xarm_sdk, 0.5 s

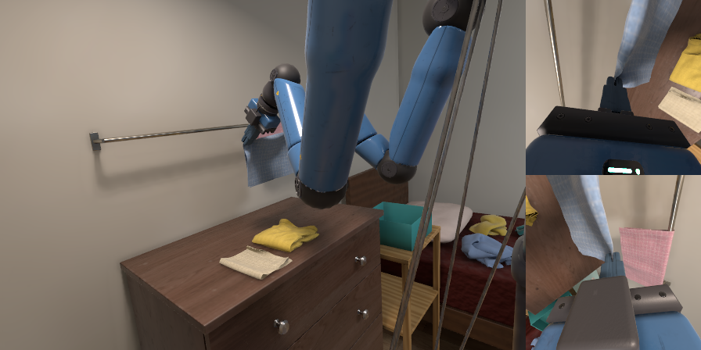R 567 -221 509, 74 0 -67, 67 0 74, 2. L 568 -20 509, 74 0 -67, -67 -1 -74, 2. Base. Camera -99 582 558, 70 -69 -18, -71 -70 -10
right.set_servo_cartesian([566.9, -221.0, 508.6, 132.1, 0.3, 89.9])
right.set_gripper_position(19)
left.set_servo_cartesian([567.9, -19.7, 509.0, -131.9, -0.4, -89.8])
left.set_gripper_position(19)
base.move(0.0, 0.0, 0.0)

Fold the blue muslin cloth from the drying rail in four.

right.set_servo_cartesian([567.1, -227.3, 507.4, 132.1, 0.0, 90.0])
right.set_gripper_position(0)
left.set_servo_cartesian([568.1, -26.0, 508.8, -132.0, -0.1, -89.8])
left.set_gripper_position(0)
base.move(4.8, -111.2, 0.0)
